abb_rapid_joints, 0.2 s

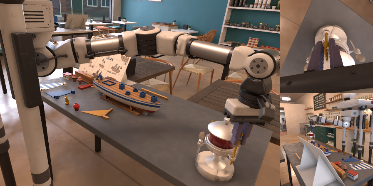R joints 36 102 96 65 78 90 35, 471 -598 173, 1 0 -100, -69 72 -1, 12. Torso joints 640. Base. Camera -87 -639 502, 75 53 -40, 60 -79 8
MoveAbsJ [36.5,101.7,95.7,65.2,77.8,90.0,35.2], vmax, fine, tool0;
g_MoveTo 12.0;
Set_torso [639.8];
Set_base [0.0,0.0,0.0];

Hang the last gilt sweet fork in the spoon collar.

MoveAbsJ [36.2,99.7,96.9,66.2,79.1,87.9,34.6], vmax, fine, tool0;
g_MoveTo 0.0;
